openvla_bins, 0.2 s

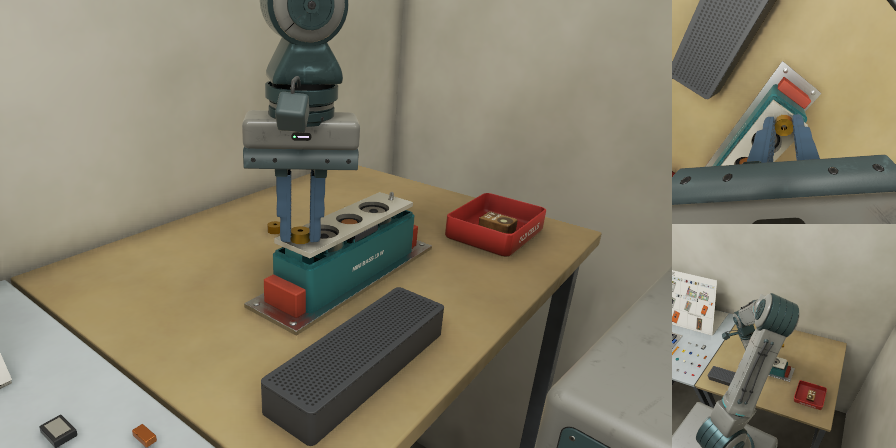R -38 5 587, -4 91 41, -100 -1 -7, 19. Camera 1138, 2 -91 -41

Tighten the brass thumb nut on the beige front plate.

128 128 128 124 211 164 27
